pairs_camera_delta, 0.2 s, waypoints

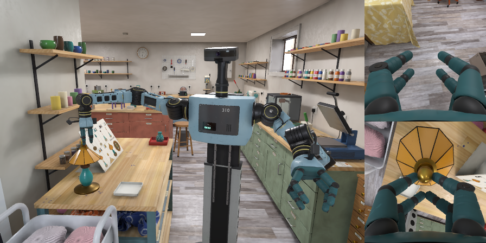R -502 105 1258, -1 98 21, -44 -19 88, 20, tips 18 -18 131, 19 18 131, -19 7 127, -19 -7 127. L 342 209 611, -14 73 -66, -99 -4 16, 41, tips 18 29 131, 19 -29 131, -19 -29 131, -19 29 131. Base. Camera 1441, 1 -98 -21

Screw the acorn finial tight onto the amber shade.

R: position x=+0 y=+3 z=-11 rotation rx=-0.2 ry=+38.6 rz=+8.4 grip=-15 thumb thumb_x=+0 thumb_y=+11 thumb_z=-4 index index_x=+0 index_y=-15 index_z=-5 middle middle_x=+0 middle_y=-2 middle_z=-1 ring ring_x=+0 ring_y=+3 ring_z=-1 | L: position x=+0 y=+0 z=+0 thumb thumb_x=+0 thumb_y=+0 thumb_z=+0 index index_x=+0 index_y=+0 index_z=+0 middle middle_x=+0 middle_y=+0 middle_z=+0 ring ring_x=+0 ring_y=+0 ring_z=+0 | base forward=+0 left=+0 turn_left=+0.0
